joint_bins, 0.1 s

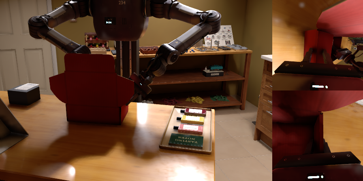R joints 71 27 -106 97 -67 -48 148, 481 -124 938, 45 -19 -87, 11 -96 26, 27. L joints 64 64 -96 106 -26 6 132, 468 125 1003, 25 -67 -70, 3 -72 69, 36. Torso joints 897. Base. Camera 1645 437 1445, -93 -20 -31, -21 98 0

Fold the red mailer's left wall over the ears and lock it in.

128 128 128 128 129 128 127 61 141 112 122 133 103 92 140 64 128 128 128 128
